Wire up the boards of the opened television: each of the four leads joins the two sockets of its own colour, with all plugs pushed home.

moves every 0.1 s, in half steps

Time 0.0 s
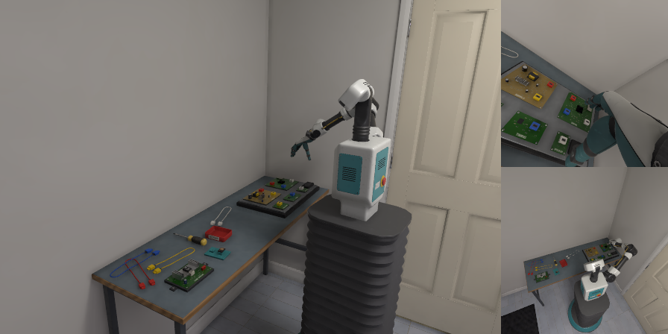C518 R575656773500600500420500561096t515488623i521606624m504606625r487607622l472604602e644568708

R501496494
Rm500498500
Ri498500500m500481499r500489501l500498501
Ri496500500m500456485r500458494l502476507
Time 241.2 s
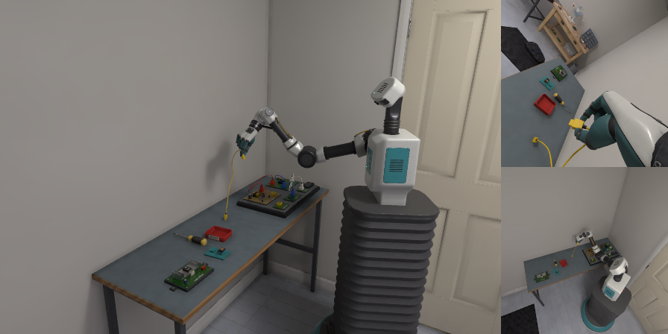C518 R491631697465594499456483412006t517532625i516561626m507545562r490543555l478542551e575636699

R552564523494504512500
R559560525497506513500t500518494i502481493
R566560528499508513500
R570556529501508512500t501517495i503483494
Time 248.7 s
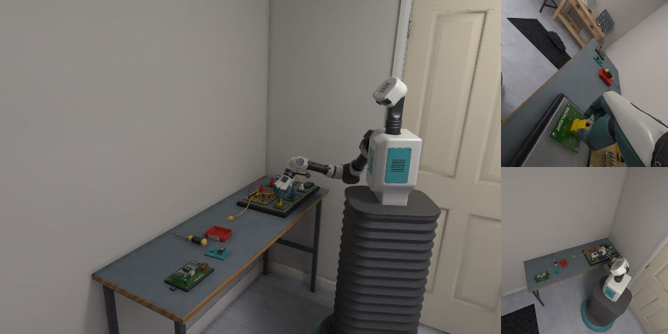C518 R542705722480598505447494415004t512534623i515562626m507545562r490543555l478542551e639667730

hold
hold
hold
R502512498500500498500t507535483i507462480m500500501r500500501
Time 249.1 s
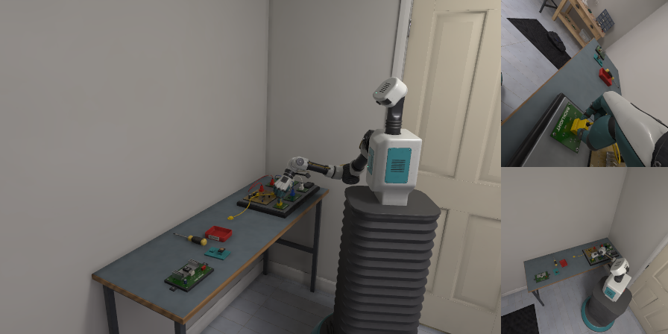C518 R542705722480598505447494415005t512534623i516561626m507545562r490543555l478542551e639667730

R502498498500500500500t505523491i504475489m500500503l500499501
R500496498t504501499i501497498m500497506r500498506l501498505
R501494496t502489501i498509500m500498509
R505478495t500487501i495511500m500500507
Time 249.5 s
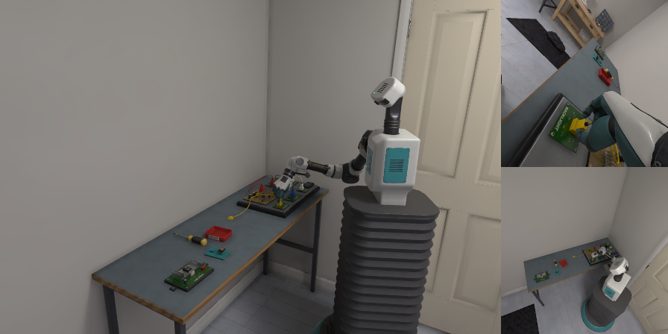C518 R542704722480598505447494415011t515528624i517566626m507543569r490541561l478540555e640667731

R503456495t500488501i496511500m499501509r500500502l500500502
R502436498t500495500i499504499m499501508r500500502l500500502
R500428498t500499500m500500503
R500434498t500501500i500498500m500500499r500500502l500500502
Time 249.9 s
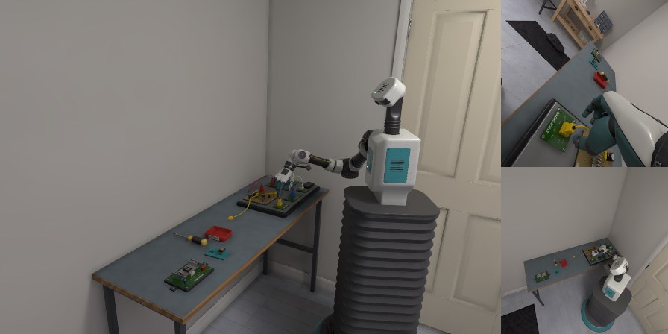C518 R542692722480598505447494415023t515520624i515573625m506543576r490541563l478540557e640661736

R499446496t500501500r500500502
R499466496
Rr500499501
Rr500499501l501499501
R502498498
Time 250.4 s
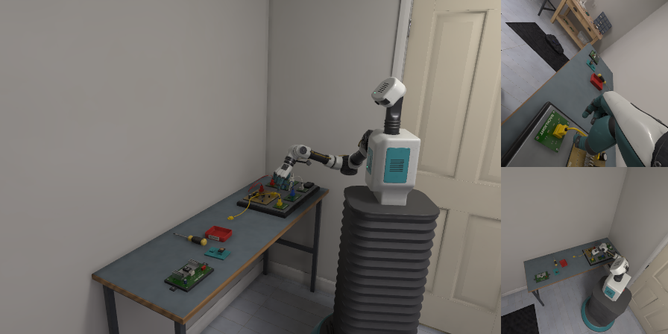C518 R542687722480598505447494415022t515521624i515572625m506543574r490541565l478539559e639658739

hold
R495492495498504500500t500504499i500496499
R482480492494510501500t501515497i502485497m500500498r500500498l500500498
R467472489490518500500t501506499i501494499m500500499r501500500l501500500
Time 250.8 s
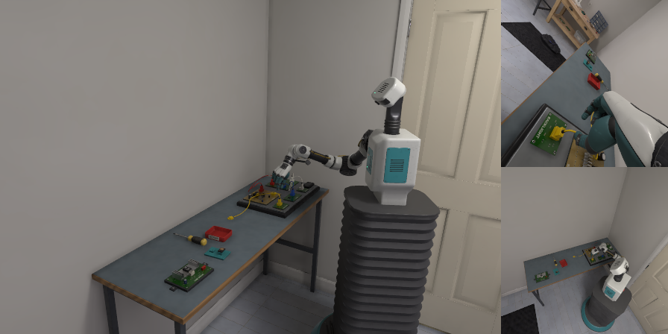C518 R540684721480598503443491418009t516529623i516563624m506543573r490540565l478539559e638658738

R458472487485526499500t501516496i502485496m500500498r500500498l500500498
R454480486481532498500t499494502i499507502m500500501r500500501l500500501
R454484488479532499500l500500501
R452486488477532499500r500500502
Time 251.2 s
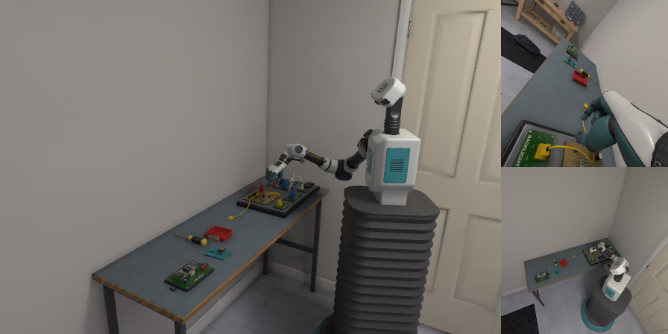C518 R530681718481598494427482434013t515527624i516567625m506543574r490540565l478539559e631663732

R452490488480532501500
R454494488479534499500
R454496488479532499500
R452498488477532499500
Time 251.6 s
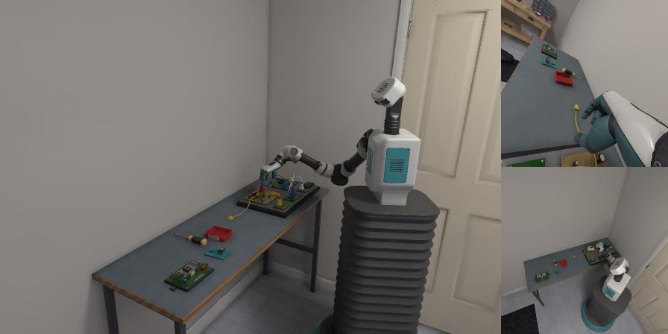C518 R520680716480597483414474455016t515525625i515569626m506543574r490540566l479539560e624667725

R450500489477532499500
R453502490479532499500
R453504490479532499500
R452506488479532499500
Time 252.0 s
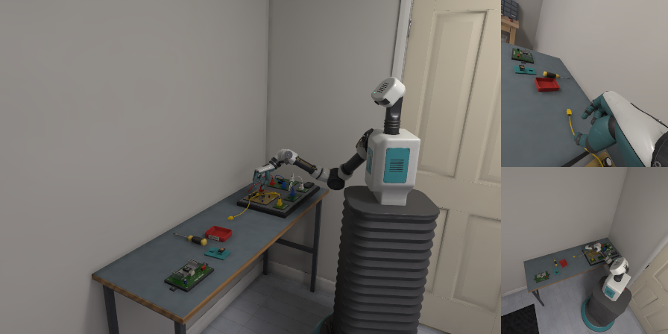C518 R510681714476593473407471480016t515525625i515569626m506543574r490540566l479539560e618670717

R454508488479532499500
R454510488479532497500
R454514488479532497500
R456516487479532497500
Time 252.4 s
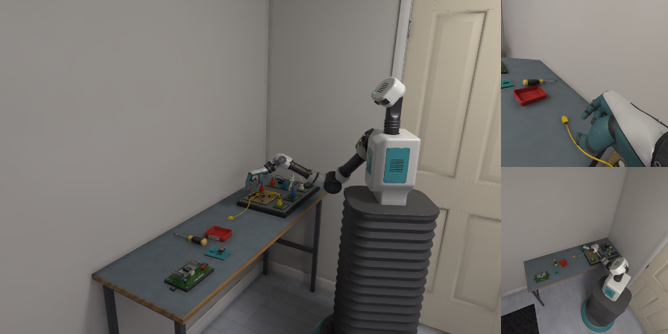C518 R501684712472590465404472503016t515525625i515569626m506543574r490540566l479539560e611672708

R458520487479532497500
R458522487479534497500
R460524487479534497500
R462528486478532495500
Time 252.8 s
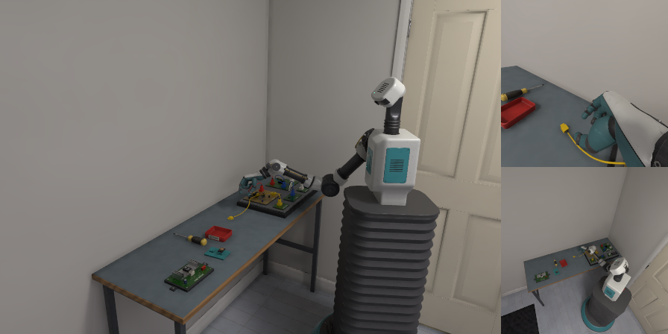C518 R491690709465584458408478532016t515525625i515569626m506543574r490540566l479539560e606673699

R464532486480532494500
R466536485480532494500
R470542484480534494500
R474546485480534494500
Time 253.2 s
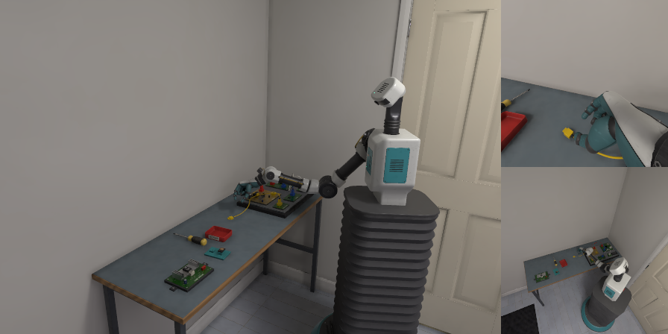C518 R484697706460579454415487552016t515525625i515569626m506543574r490540566l479539560e601672691

R478550486480532494500
R481550488483528496500
R485546487485524497500
R491534490491516498500
